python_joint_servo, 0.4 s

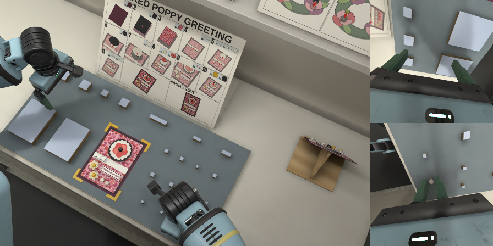R joints 97 57 -100 120 76 -77 -25, 388 -254 37, 0 0 -100, 100 1 0, 21. L joints 83 33 -61 85 69 -103 -46, 543 221 100, 0 0 -100, -100 0 0, 110. Torso joints 478. Base. Camera 211 -362 1107, 37 20 -91, 48 -88 0
right.servo_j([1.701, 0.987, -1.751, 2.099, 1.332, -1.351, -0.429])
right.gripper.move(0.021)
left.servo_j([1.442, 0.581, -1.067, 1.489, 1.198, -1.791, -0.796])
left.gripper.move(0.110)
torso.move(0.478)
base.move(0.000, 0.000, 0.000)

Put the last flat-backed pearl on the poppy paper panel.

right.servo_j([1.700, 0.986, -1.751, 2.099, 1.331, -1.350, -0.427])
right.gripper.move(0.008)
